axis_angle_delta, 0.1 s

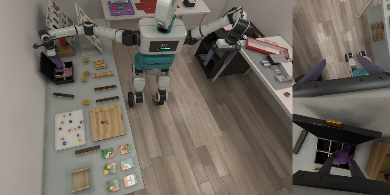R 33 -790 104, 1 1 -100, -98 -17 -1, 53. L 379 276 425, 0 0 -100, 0 -100 0, 128. Base. Camera 1001 -331 1121, -50 16 -85, 14 98 10

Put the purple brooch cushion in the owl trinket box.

right position: -2.5 -2.1 -1.1; rotation: -0.26 0.18 -0.95 3.2; gripper: 4.7
left position: 0.0 0.0 0.0
base: 0.0 0.0 0.0
